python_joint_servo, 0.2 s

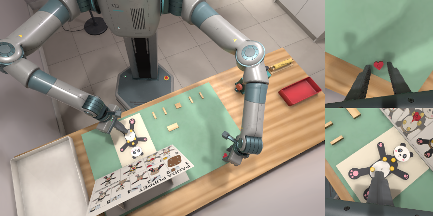R joints 100 24 -116 100 -85 45 1, 630 -11 74, 12 35 -93, 95 -31 0, 0. L joints 97 43 -124 54 -67 70 -113, 729 513 48, 0 0 -100, -89 46 0, 43. Torso joints 679. Base. Camera 893 181 1005, -39 0 -92, -4 100 1
right.servo_j([1.738, 0.425, -2.031, 1.742, -1.491, 0.778, 0.018])
right.gripper.move(0.000)
left.servo_j([1.687, 0.750, -2.162, 0.936, -1.178, 1.217, -1.964])
left.gripper.move(0.043)
torso.move(0.679)
base.move(0.000, 0.000, 0.000)

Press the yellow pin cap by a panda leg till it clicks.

right.servo_j([1.768, 0.296, -2.056, 1.632, -1.394, 0.966, -0.001])
